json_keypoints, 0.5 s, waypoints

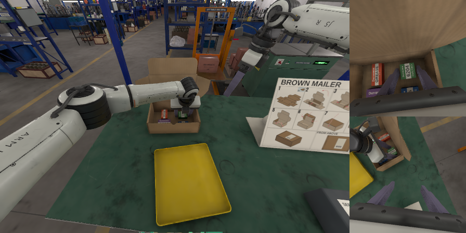R 610 -255 196, 12 15 -98, 80 -60 1, 92. L 619 -44 20, 40 2 -91, 4 -100 0, 61. Base. Head 0 46. Camera 151 0 484, 70 0 -72, 0 -100 0
{"right": {"points": [595.2, -273.3, 313.7, 565.2, -221.2, 195.7, 654.4, -288.9, 196.3]}, "left": {"points": [570.4, -45.5, 129.6, 620.6, -83.9, 19.9, 617.1, -3.3, 19.8]}, "base": [0.0, 0.0, 0.000], "head": [0.001, 0.799]}

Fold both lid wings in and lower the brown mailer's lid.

{"right": {"points": [595.2, -273.5, 313.4, 565.2, -221.4, 195.4, 654.4, -289.1, 196.0]}, "left": {"points": [570.3, -45.3, 141.4, 620.5, -83.8, 31.7, 617.1, -3.3, 31.5]}, "base": [0.1, 0.0, 0.000], "head": [0.000, 0.797]}
